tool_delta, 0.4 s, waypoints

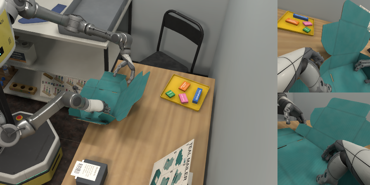R -153 1354 1164, 3 94 34, 100 -6 7, 55, tips 13 15 134, 25 86 136, 6 87 135, -11 87 131. L -39 1310 1377, -52 59 -62, -85 -38 36, 66, tips 12 -10 134, 25 -93 135, 7 -92 135, -12 -92 131. Base. Camera 2137, 4 72 70, 100 -5 0

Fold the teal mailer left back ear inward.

R496498510499501500499t500500500i500500500m500499500r500500501 L526516542525509519499t500501500i500502500m500500500r500500500 B500500500
